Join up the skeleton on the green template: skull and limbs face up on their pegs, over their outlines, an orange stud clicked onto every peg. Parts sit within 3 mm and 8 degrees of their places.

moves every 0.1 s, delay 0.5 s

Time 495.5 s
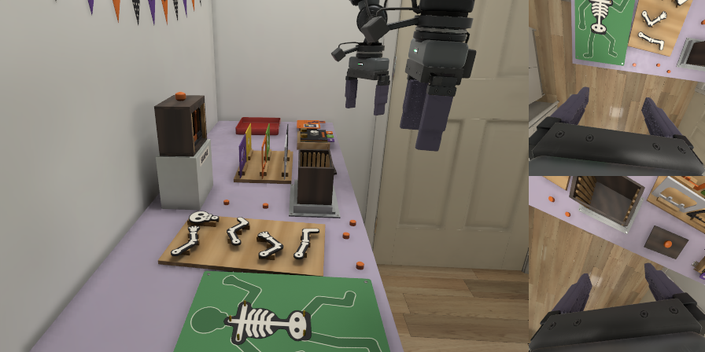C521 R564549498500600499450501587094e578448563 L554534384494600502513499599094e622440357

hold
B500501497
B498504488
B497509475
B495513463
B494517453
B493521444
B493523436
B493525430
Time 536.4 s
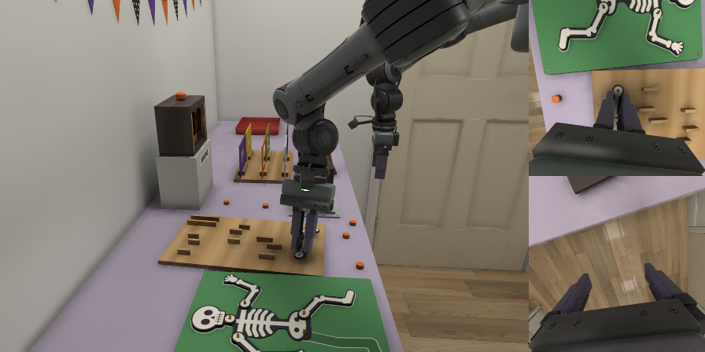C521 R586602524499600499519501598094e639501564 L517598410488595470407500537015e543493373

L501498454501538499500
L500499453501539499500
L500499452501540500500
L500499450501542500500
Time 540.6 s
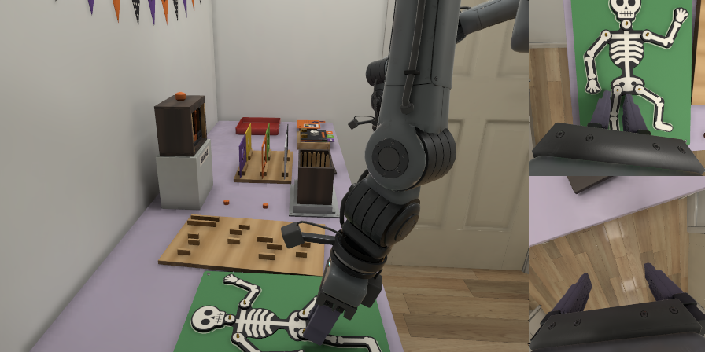C521 R586602524499600499519501598094e639501564 L517598360468594510530500595025e544459368

L532503558501479499500
L531507555501480499500
L524513542500485499500
L515517528500490500500
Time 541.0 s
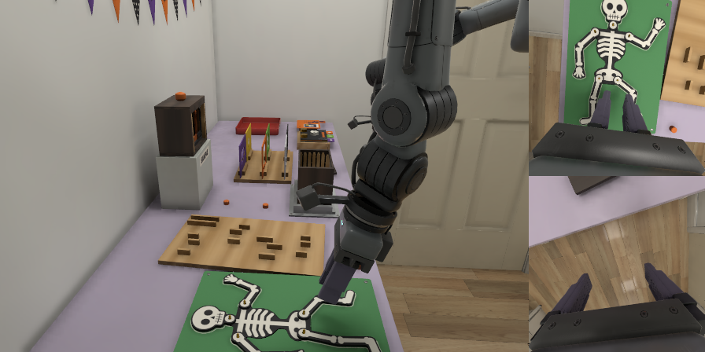C521 R586602524499600499519501598094e639501564 L523590369468595505517500599025e544448372

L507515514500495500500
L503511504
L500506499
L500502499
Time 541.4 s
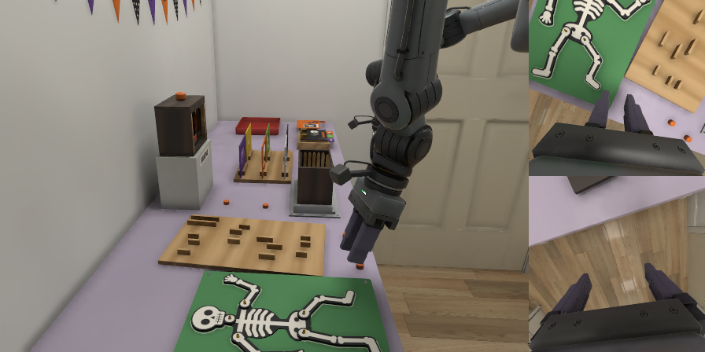C521 R586602524499600499519501598094e639501564 L538591397469595495483500599029e544454369

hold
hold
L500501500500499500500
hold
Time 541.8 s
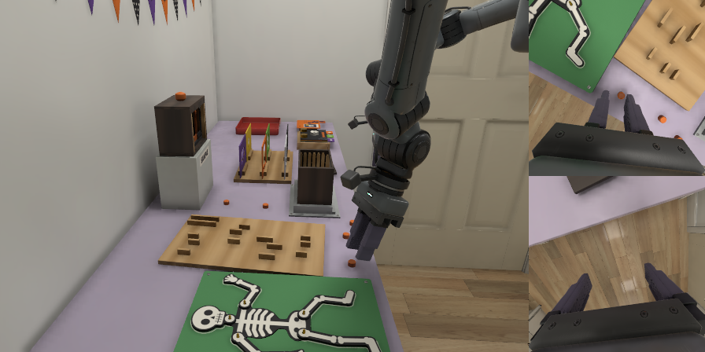C521 R586602524499600499519501598094e639501564 L543597405470595492474500596029e544467367

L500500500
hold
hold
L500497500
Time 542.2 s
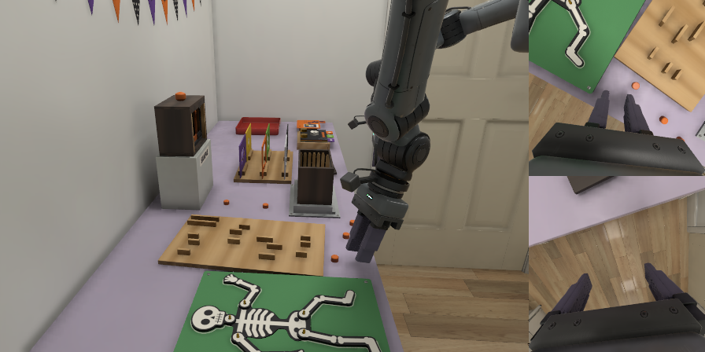C521 R586602524499600499519501598094e639501564 L543598405470595492474500596029e544467367

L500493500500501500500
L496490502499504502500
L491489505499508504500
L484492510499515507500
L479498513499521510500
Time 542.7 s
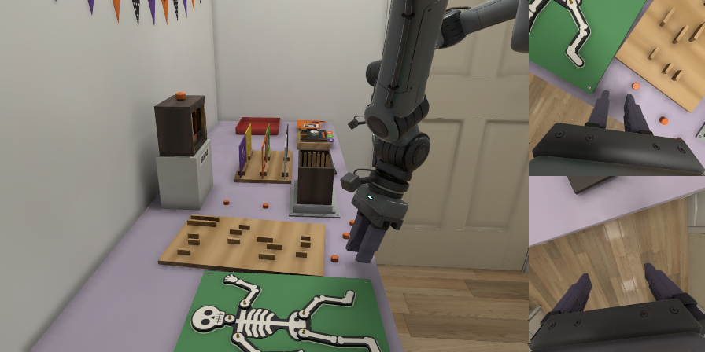C521 R586602524499600499519501598094e639501564 L543598405470595492473500596029e544468367

L480505512499519509500
L484509510500515507500
L491509506501509505500
L497506501
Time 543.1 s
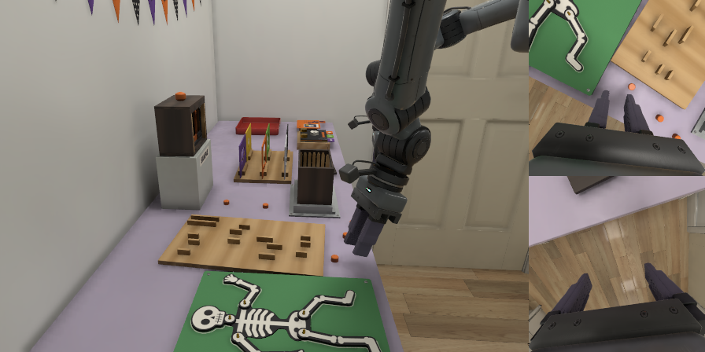C521 R586602524499600499519501598094e639501564 L541594406467594493479500598029e544464367

L500503500500500500500
hold
L500501500
hold
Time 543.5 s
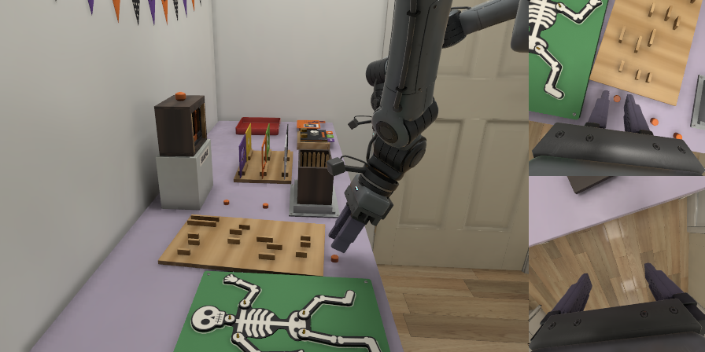C521 R586602524499600499519501598094e639501564 L533595411455589503506500600029e544468367

hold
hold
L500505500
L500511500
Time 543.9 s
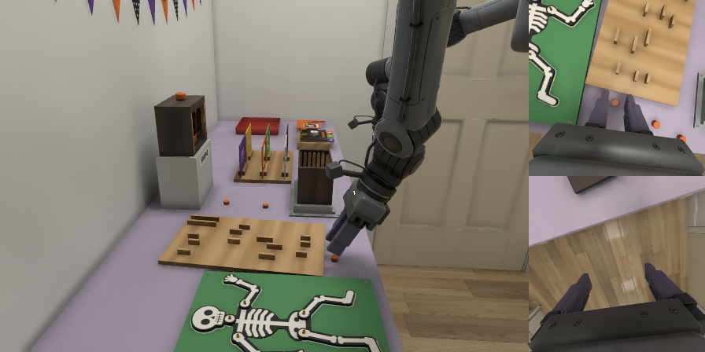C521 R586602524499600499519501598094e639501564 L532597411453588504509500600029e544470366

L500512500
L500510500
L499507500
hold
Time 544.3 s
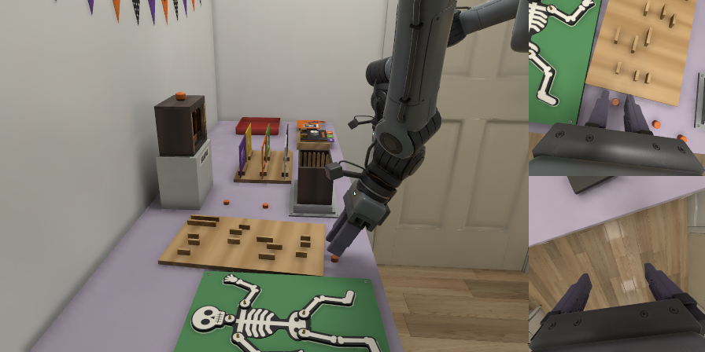C521 R586602524499600499519501598094e639501564 L532597411453588504509500600029e544470366

L500501501
L500500500500500500472
L500500500
hold
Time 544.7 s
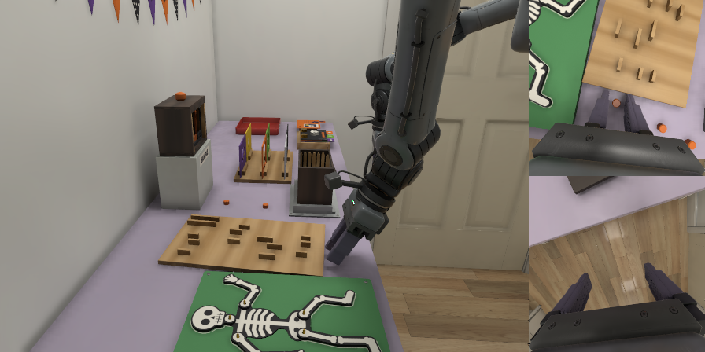C521 R586602524499600499519501598094e639501564 L532602411453588504509500600029e545475365

hold
hold
hold
hold
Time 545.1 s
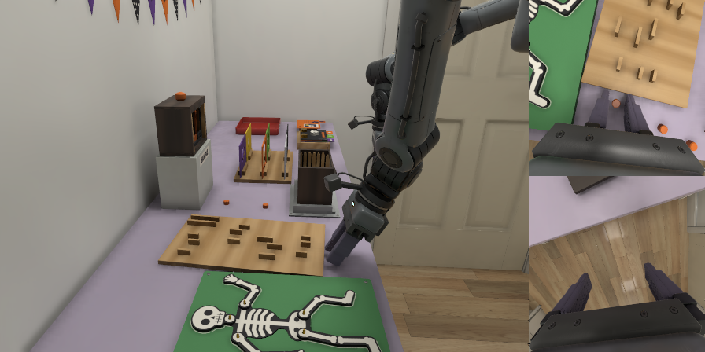C521 R586602524499600499519501598094e639501564 L532603411453588504509500600029e545476365

hold
hold
hold
L500495500
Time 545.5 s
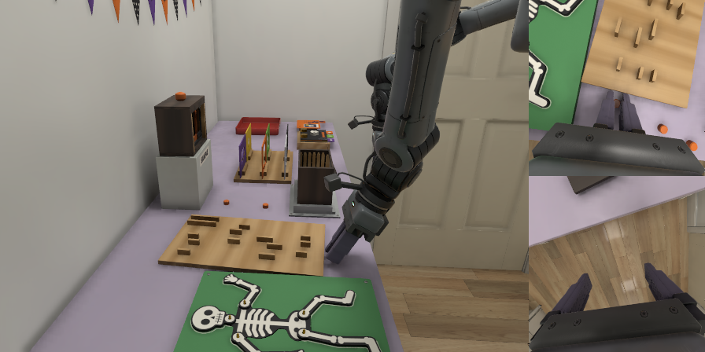C521 R586602524499600499519501598094e639501564 L532603411453588504509500600014e545476365

L500488500
L499477499
L498470496500499500500
L493474485500494500500
L487483471500488500500
L479492454500481500500
L473498441500476500500
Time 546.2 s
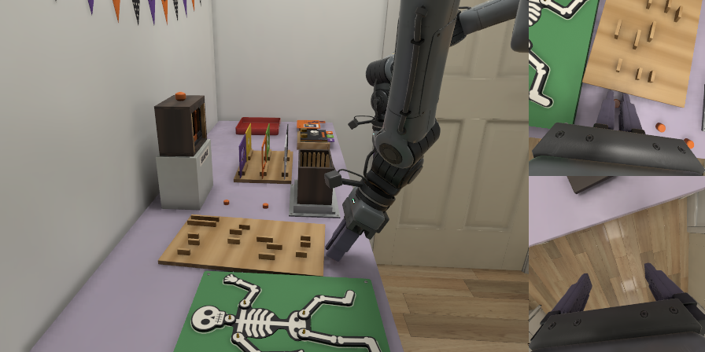C521 R586602524499600499519501598094e639501564 L532600412453588504509500600014e545473366

L471502437500474500500
L473505439499475500500
L479510451499480500500
L486514467500486500500
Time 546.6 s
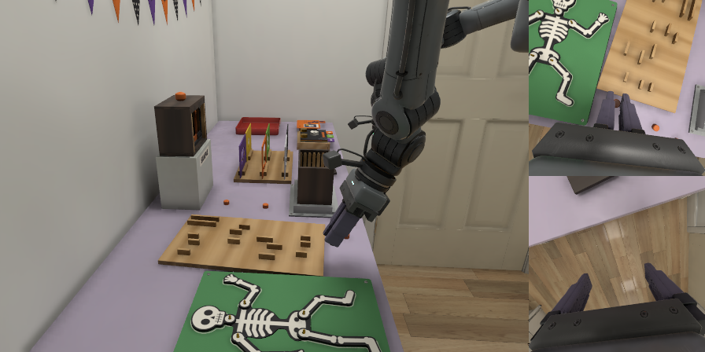C521 R586602524499600499519501598094e639501564 L529590405453588500499500600014e544459368

L493513484500493500500
L498509495
L499505500
L500502501500500500500
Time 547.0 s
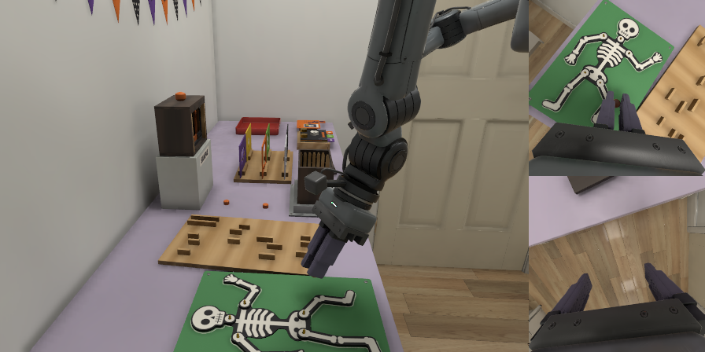C521 R586602524499600499519501598094e639501564 L518590382456588485467499595014e544453369

hold
hold
L500500500
hold
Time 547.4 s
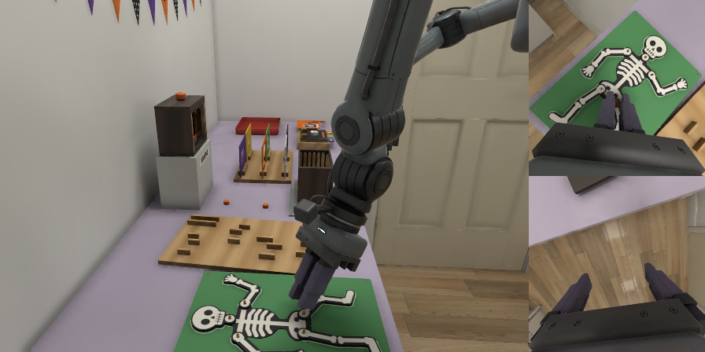C521 R586602524499600499519501598094e639501564 L513595369459588477451500587014e544458368

hold
L500502500
L501504500
L501506501
L500507500
L500505500
L500503500
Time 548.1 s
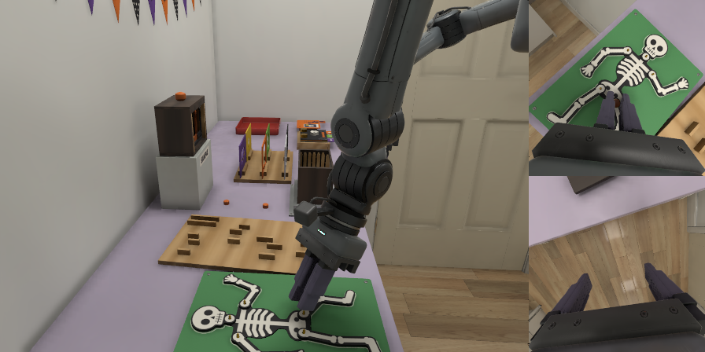C521 R586602524499600499519501598094e639501564 L513596369459588477451500587014e544458368

hold
L500501500
hold
hold
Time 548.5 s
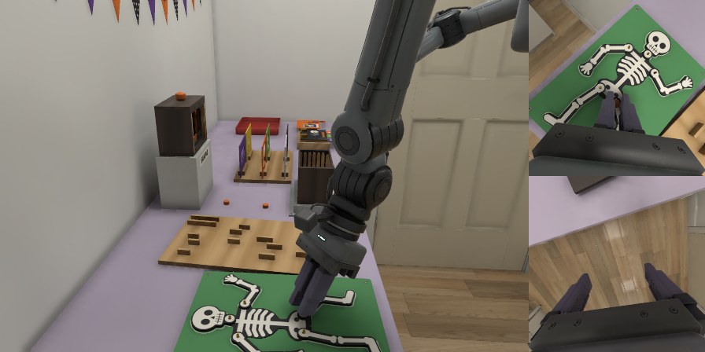C521 R586602524499600499519501598094e639501564 L513599369459588477451500587014e544461367

L500501500500500500510
L500501500500500500508
hold
hold
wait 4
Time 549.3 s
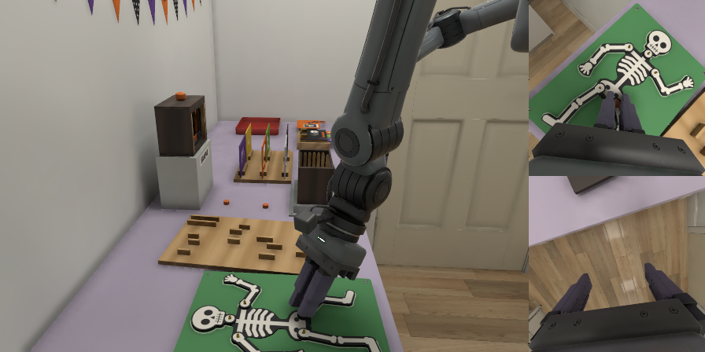C521 R586602524499600499519501598094e639501564 L513599369459588477451500587018e544461367

L499494499
L497488498500500500478
L497491499
L499497500
hold
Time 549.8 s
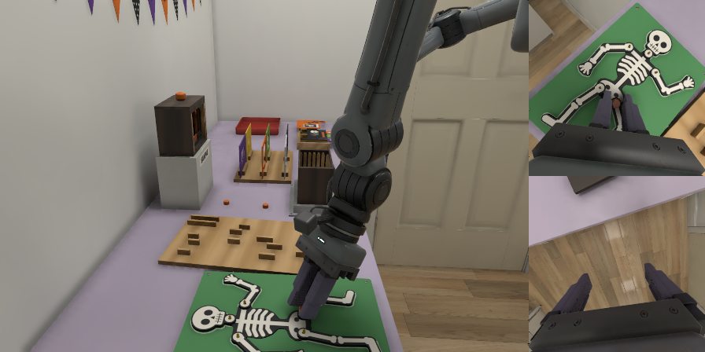C521 R586602524499600499519501598094e639501564 L513599369459588477451500587022e544462367

hold
hold
L500501500
L500503500
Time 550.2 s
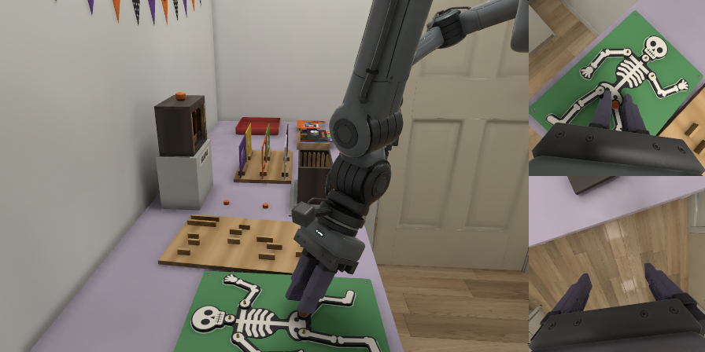C521 R586602524499600499519501598094e639501564 L512596369459588477451500587022e544458368

L500505500
L500505500
L501504500
hold
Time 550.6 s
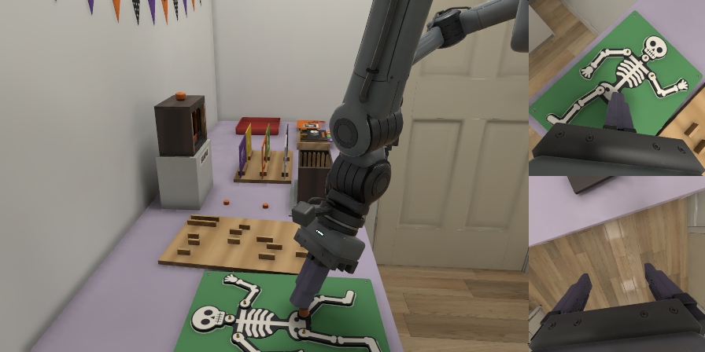C521 R586602524499600499519501598094e639501564 L512596369459588477451500587000e544458368

hold
hold
L502508501
L503512501
